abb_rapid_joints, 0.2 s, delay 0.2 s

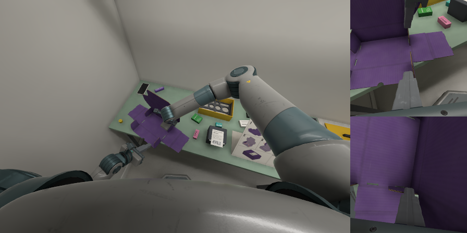R joints 77 3 -122 99 -129 67 -123, 521 51 80, 31 0 -95, 80 -54 26, 0. L joints -29 33 -17 133 18 -48 0, 357 183 83, 58 -40 -71, -56 -83 0, 0. Torso joints 896. Base. Head 3 57. Camera 121 4 808, 54 3 -84, 5 -100 0
T_ROB_R: MoveAbsJ [77.5,3.0,-122.4,99.2,-129.2,66.6,-123.3], vmax, fine, tool0;
T_ROB_R: g_MoveTo 0.0;
T_ROB_L: MoveAbsJ [-29.2,33.0,-17.3,133.3,18.2,-48.5,-0.4], vmax, fine, tool0;
T_ROB_L: g_MoveTo 0.0;
Set_torso [896.3];
Set_base [0.0,0.0,0.0];
Set_head [2.8,57.2];

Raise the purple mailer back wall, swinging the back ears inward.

T_ROB_R: MoveAbsJ [76.6,3.0,-122.6,98.0,-129.0,65.4,-124.0], vmax, fine, tool0;
T_ROB_L: MoveAbsJ [-30.1,30.5,-19.9,126.0,15.9,-41.5,-2.6], vmax, fine, tool0;
Set_torso [895.2];
Set_base [0.1,0.1,0.0];
